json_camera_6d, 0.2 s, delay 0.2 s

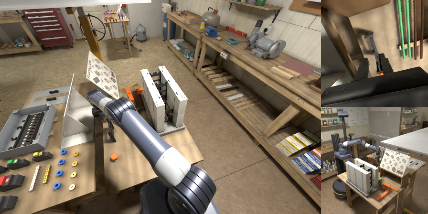R -383 90 901, 0 68 73, 94 -25 23, 32. Base. Head -20 47. Camera 920, 0 -68 -73
{"arm": {"position": [-0.383, 0.090, 0.901], "rotation": [-0.342, -0.686, 0.642, 0.940, -0.249, 0.233], "gripper": 0.032}, "base": [0.000, 0.000, 0.000], "head": [-0.355, 0.819]}

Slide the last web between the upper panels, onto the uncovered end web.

{"arm": {"position": [-0.382, 0.104, 0.909], "rotation": [-0.341, -0.686, 0.642, 0.940, -0.249, 0.233], "gripper": 0.032}, "base": [0.000, 0.000, 0.000], "head": [-0.355, 0.819]}
